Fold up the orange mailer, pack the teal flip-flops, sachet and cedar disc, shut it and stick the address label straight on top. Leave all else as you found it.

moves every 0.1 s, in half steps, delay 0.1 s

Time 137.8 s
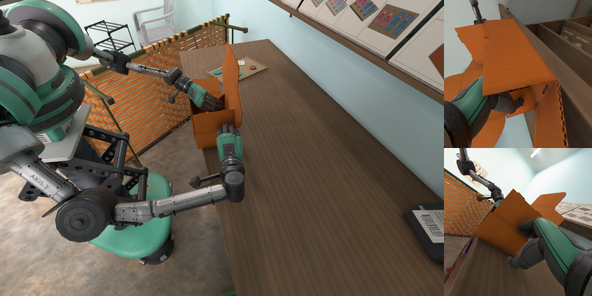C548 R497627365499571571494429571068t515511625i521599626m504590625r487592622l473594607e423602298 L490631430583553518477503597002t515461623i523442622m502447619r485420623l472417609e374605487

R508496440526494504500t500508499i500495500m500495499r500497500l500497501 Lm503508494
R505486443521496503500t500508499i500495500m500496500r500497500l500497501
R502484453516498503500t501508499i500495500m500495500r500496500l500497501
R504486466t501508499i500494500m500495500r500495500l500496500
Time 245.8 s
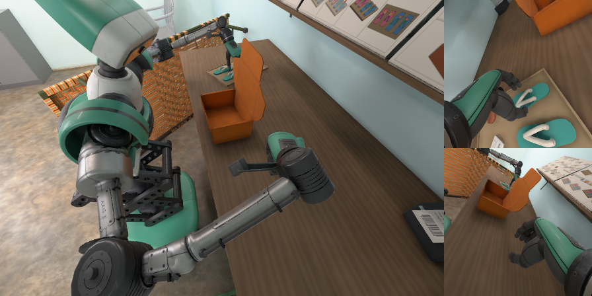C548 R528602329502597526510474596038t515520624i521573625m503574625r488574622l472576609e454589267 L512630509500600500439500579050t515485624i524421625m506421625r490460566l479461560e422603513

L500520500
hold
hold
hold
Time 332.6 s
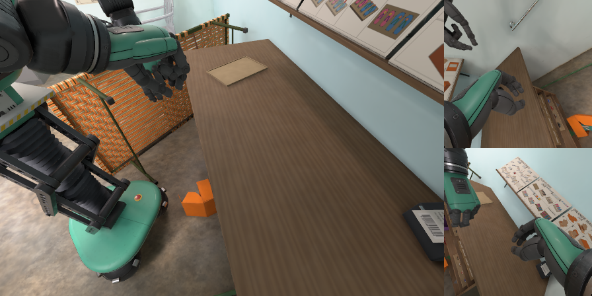C548 R476547330521594527559466573006t515536625i524557625m506557625r490541566l479539560e381549284 L451575372516598507463499593014t515468624i524439625m506439625r490459566l479461559e402569455

hold
L497506503501498501500
L494546516501486501500
L492584530500476503500
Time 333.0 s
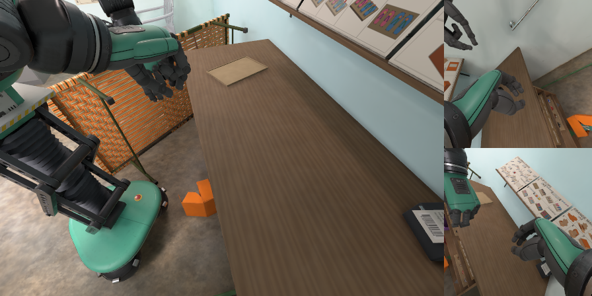C548 R476547330521594527559466573006t515536625i524557625m506557625r490541566l479539560e381549284 L451575372516598508462499593014t515468624i524439625m506439625r490459566l479461559e402569455

L489600539502472504500
L489602539502472504500
L488602537500472503500
L485600538500468503500
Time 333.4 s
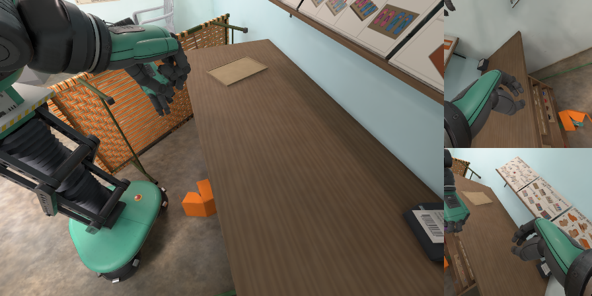C548 R476547330521594527559466573006t515536625i524557625m506557625r490541566l479539560e381549284 L449596380511599511445497583014t515468624i524439625m506439625r490459566l479461559e391574463

L484600539500466503500
R500498500 L482600541497464500500
L481598542496462499500
L480598544494460497500
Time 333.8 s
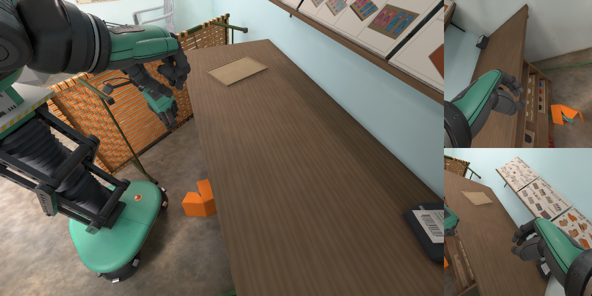C548 R476547330521594527559466573006t515536625i524557625m506557625r490541566l479539560e381549284 L446618388506599512426497567014t515468624i524439625m506439625r490459566l479461559e378578469

L480598546493456496500
L480598546493456496500
L481598545493456493500
L484598548491454492500
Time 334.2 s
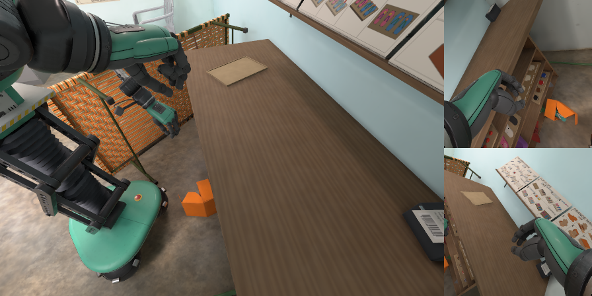C548 R476547330521594527559466573006t515536625i524557625m506557625r490541566l479539560e381548284 L442639398505600508409501541014t515468624i524439625m506439625r490459566l479461559e364583470

L487598547491456492500
L488598546492458490500
L492598544494458489500e450534445
L497600543495462490500
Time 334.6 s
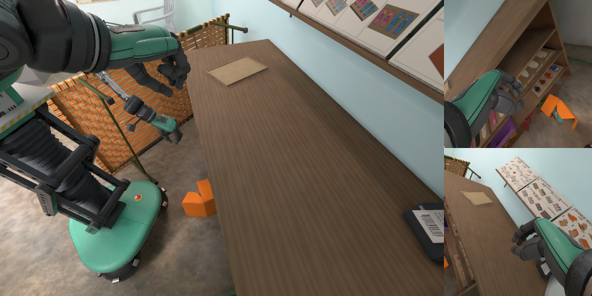C548 R476547330521594527559466573006t515536625i524557625m506557625r490541566l479539560e381548284 L439661408509600503401508509014t515468624i524439625m506439625r490459566l479461559e349590463

L503602538497466492500
L510604533498468493500
L517604526500472494500
L519602520501476496500e550524421
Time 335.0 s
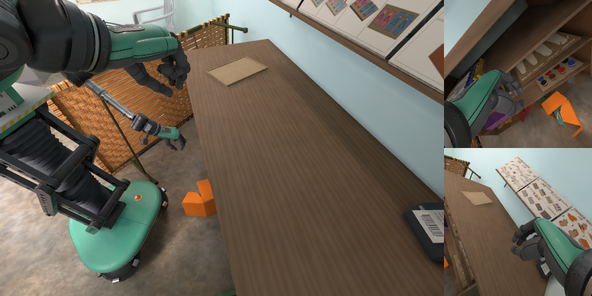C548 R476547330521594527559466573006t515536625i524557625m506557625r490541566l479539560e381549284 L440683417514599503403514482014t515468624i524439625m506439625r490459566l479461559e345597448

L521592516501478496500e575512438
L521574513503482497500e581504446
L515540508503490497500
L506510500501496499500
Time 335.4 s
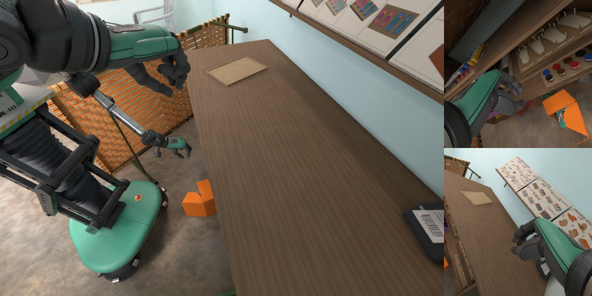C548 R476547330521594527559466573006t515536625i524557625m506557625r490541566l479539560e381548284 L444704422516599506407517467014t515468624i524439625m506439625r490459566l479461559e358600434

hold
hold
hold
hold
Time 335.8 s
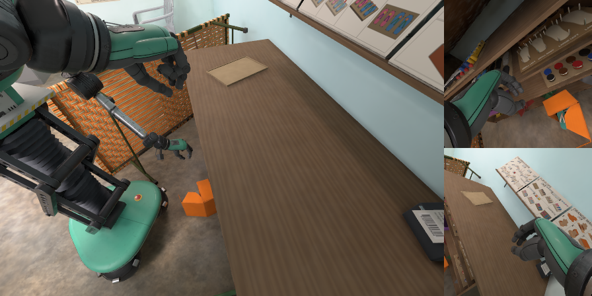C548 R476547330521594527559466573006t515536625i524557625m506557625r490541566l479539560e381548284 L445705422516598507408518466014t515468624i524439625m506439625r490459566l479461559e360600432

hold
L503498500
hold
hold
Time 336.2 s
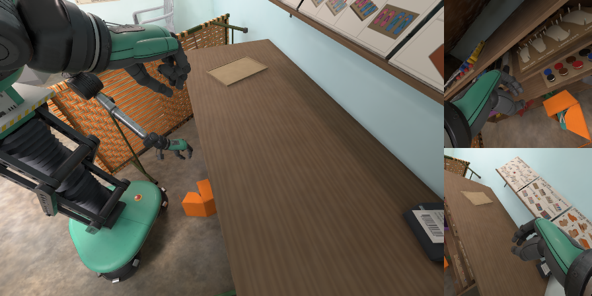C548 R476547330521594527559466573006t515536625i524557625m506557625r490541566l479539560e381548284 L445705422516598507408518466014t515468624i524439625m506439625r490459566l479461559e360600432

hold
Lt500502500i500497501m500499500
Lt500512502i500485503m500491502r500501505l500501502
Lt500527502i499473503m500476503r499497529l502504514
Lt500536500i499464499m499470502r497470552l499488540
Lt500532496i497473496m498471499r495438547l493454545
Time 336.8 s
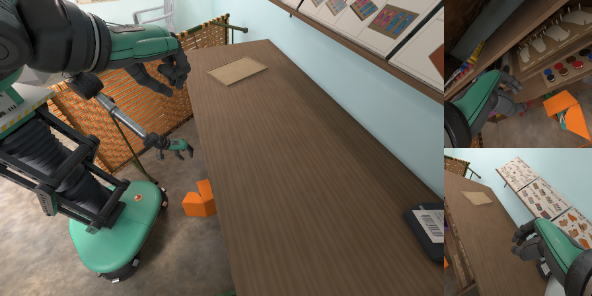C548 R476547330521594527559466573006t515536625i524557625m506557625r490541566l479539560e381548284 L445705422516598507408518466040t515480626i524423628m506428628r490461576l479463564e361600432

Lt500519496i498483496m498479497r498438524l492434525
Lm499486497r501465503l493448501
Lr502487498l500480495
Ll500493496
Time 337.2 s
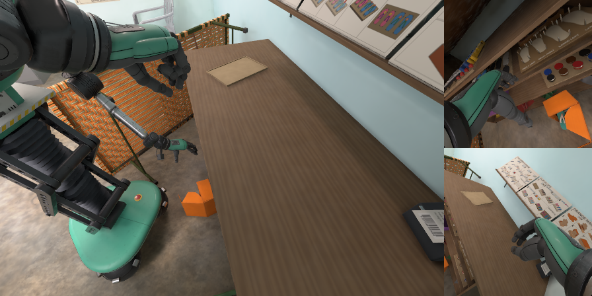C548 R476547330521594527559466573006t515536625i524557625m506557625r490541566l479539560e381548284 L445705422516598507408518466096t515511623i521396625m504397626r487397623l472402606e361600432

Lr500498499l500496498
hold
hold
hold
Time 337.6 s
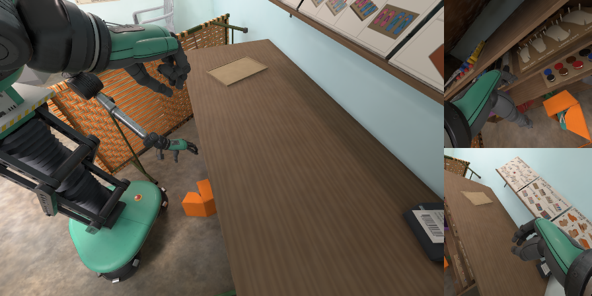C548 R476547330521594527559466573006t515536625i524557625m506557625r490541566l479539560e381548284 L445705422516598507408518466096t515512623i522394624m504394625r488394621l472396602e360600432

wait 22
R500502500 L500502500
R501512499e503518505 L497512500e499512499
R501526499e506538508 L497526500e494528497
R500542500e507554507 L496542502e493542496
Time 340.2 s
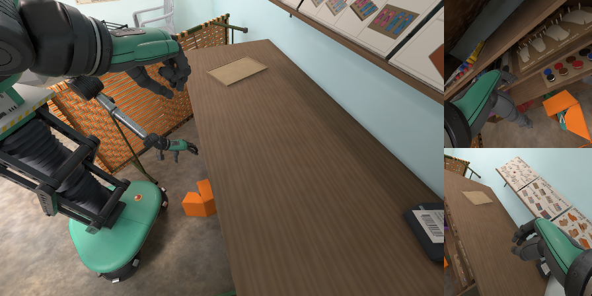C548 R476549330521594527559466573006t515536625i524557625m506557625r490541566l479539560e381550285 L445707422516598507408518466096t515512623i522394624m504394625r488393621l472396602e361600431

R503550500e506560503 L500550500e501546493
R503552500e507560501 L499552499499500501500e505546491
R500546500e506554500 L500546500e501544496
R499540499e507550498 L499540501e496544499
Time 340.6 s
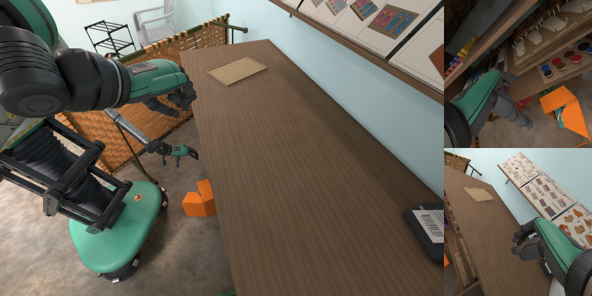C548 R476560330521594527559466573006t515536625i524557625m506557625r490541566l479539560e382562285 L445718422515599506408517466096t515512623i522394624m504394625r488393621l472396602e361610430

R499538499e507550498 L499538501e494544500
R500538500501500501500e508550500 L499538501e496544499
R500538500e510548498 L501538499e496544499
R500538500e508550497 L500540500e494544497
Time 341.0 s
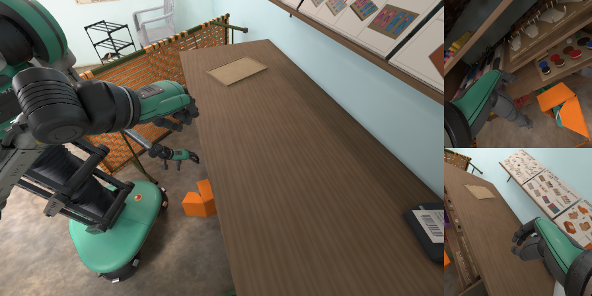C548 R476569330521594527559466573006t515536625i524557625m506557625r490541566l479539560e384574285 L444727422515599506408517466096t515512623i522394624m504394625r488393621l472396602e360619430

R499538501e510550495 L500538500e494544497
R499534501e510550495 L501536499e491544498
R497532500499500499500e511550497 L503532500e489546498
R497524500e514546496 L503526500e482546500
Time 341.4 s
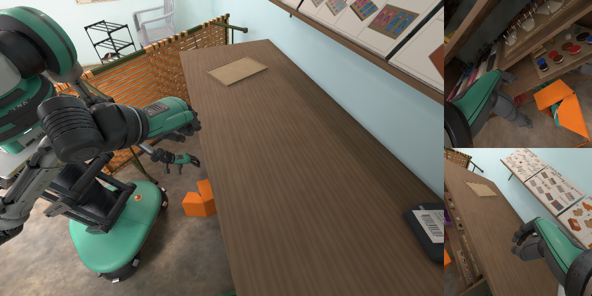C548 R476578330521594527559466573006t515536625i524557625m506557625r490541566l479539560e386585284 L445735422515599506408517466096t515512623i522394624m504394625r488393621l472396602e359629429

Re511528497 L504512498501500499500e483532498
R497498500 Le491512495
hold
hold
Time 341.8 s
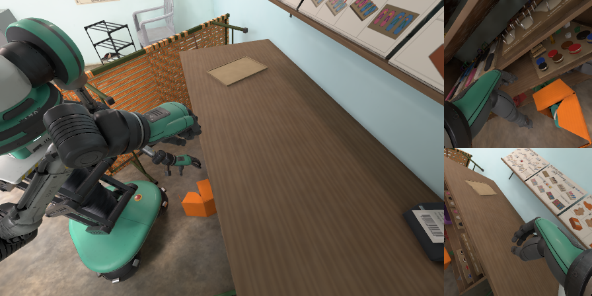C548 R476579330521594527559466573006t515536625i524557625m506557625r490541566l479539560e388591283 L446737422516598507408517466096t515512623i522394624m504394625r488393621l472396602e356636429

R500504500500500500500
hold
R503506500 L500504500
R501518499e503520503 L497514503e508510521
